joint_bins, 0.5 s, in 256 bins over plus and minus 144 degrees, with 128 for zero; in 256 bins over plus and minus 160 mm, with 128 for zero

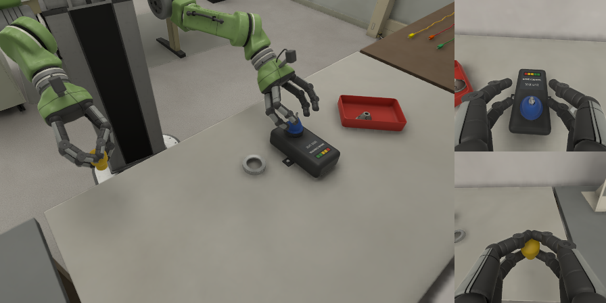R joints -6 -39 56 93 23 -67 103, 556 -129 942, 79 16 -59, 19 -98 0, 0, tips 20 -2 144, 18 7 146, -18 14 146, -18 -14 146. L joints 17 -34 64 66 20 -48 94, 600 332 888, 81 16 -57, 19 -98 0, 60, tips 19 38 147, 18 -38 147, -18 -38 147, -18 38 146. Torso joints 711. Base. Camera 1012 -98 1354, -61 33 -72, 49 87 -1

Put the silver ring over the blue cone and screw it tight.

128 128 128 128 128 128 128 0 128 128 128 128 128 128 128 128 128 128 128 128 122 132 139 121 130 101 145 121 128 128 128 128 128 128 128 128 128 128 128 128 128 128 128 128
